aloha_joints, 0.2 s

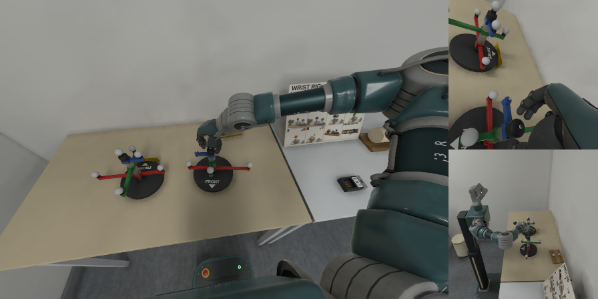R joints 108 42 -117 120 -109 40 -140, 480 -12 197, 0 -1 -100, 67 74 0, 38, tips 15 20 124, 23 73 126, 6 73 126, -10 40 66, -22 38 59. Torso joints 799. Base. Head -8 52. Camera 128 -14 633, 61 -8 -79, -14 -99 0
[1.891, 0.741, -2.035, 2.093, -1.902, 0.699, -2.452, 0.39, 0.015, 0.020, 0.124, 0.023, 0.073, 0.126, 0.006, 0.073, 0.126, -0.010, 0.040, 0.066, -0.022, 0.038, 0.059, 0.799, 0.000, 0.000, 0.000, -0.139, 0.907]

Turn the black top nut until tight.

[1.863, 0.739, -2.040, 2.092, -1.950, 0.691, -2.427, 0.39, 0.015, 0.020, 0.124, 0.023, 0.073, 0.126, 0.006, 0.073, 0.126, -0.010, 0.040, 0.066, -0.021, 0.038, 0.059, 0.799, 0.000, 0.000, 0.000, -0.138, 0.907]
